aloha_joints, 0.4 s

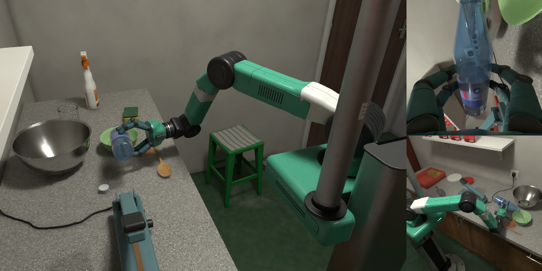R joints -31 76 78 110 82 34, 491 534 123, -17 99 3, -17 0 -99, 54, tips 18 -36 146, 18 34 146, -18 34 146, -18 -36 146. Torso joints 934. Camera -466 581 710, 80 -28 -52, -33 -94 0
[-0.545, 1.330, 1.355, 1.923, 1.436, 0.593, 0.43, 0.018, -0.036, 0.146, 0.018, 0.034, 0.146, -0.018, 0.034, 0.146, -0.018, -0.036, 0.146, 0.934]

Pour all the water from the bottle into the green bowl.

[-0.542, 1.321, 1.355, 1.927, 1.444, 0.679, 0.31, 0.018, -0.018, 0.142, 0.018, 0.007, 0.139, -0.018, 0.007, 0.139, -0.018, -0.009, 0.139, 0.934]
